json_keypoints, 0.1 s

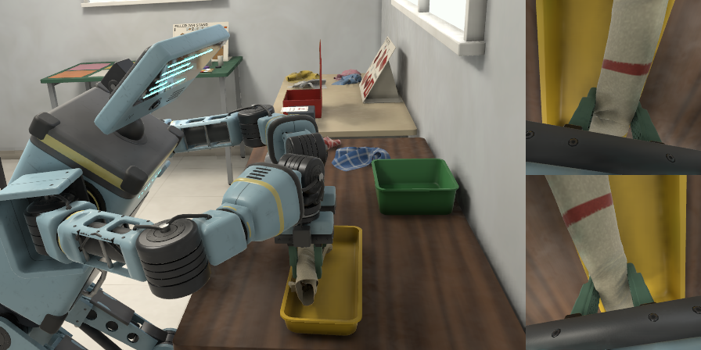R 551 -185 70, 3 0 -100, 100 -7 3, 34. L 556 -53 70, 3 0 -100, -100 7 -3, 42. Base. Camera 607 -1151 645, -13 93 -35, 99 11 -6
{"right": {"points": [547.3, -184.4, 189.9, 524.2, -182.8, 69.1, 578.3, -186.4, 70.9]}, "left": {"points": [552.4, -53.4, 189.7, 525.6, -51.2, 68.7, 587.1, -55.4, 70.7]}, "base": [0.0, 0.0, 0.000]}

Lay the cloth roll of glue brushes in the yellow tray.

{"right": {"points": [550.8, -184.8, 187.4, 531.0, -183.3, 66.7, 578.4, -186.8, 68.3]}, "left": {"points": [554.7, -53.3, 187.6, 533.1, -50.2, 66.6, 586.6, -54.4, 68.9]}}
